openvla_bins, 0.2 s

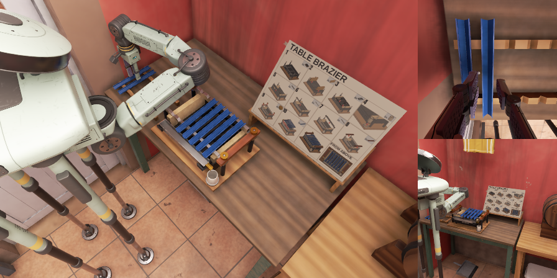R -330 -292 1307, 1 54 84, 68 61 -40, 29. Base. Camera 1022, 0 -54 -84

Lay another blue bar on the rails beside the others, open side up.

128 129 130 128 128 128 61 128 128 128
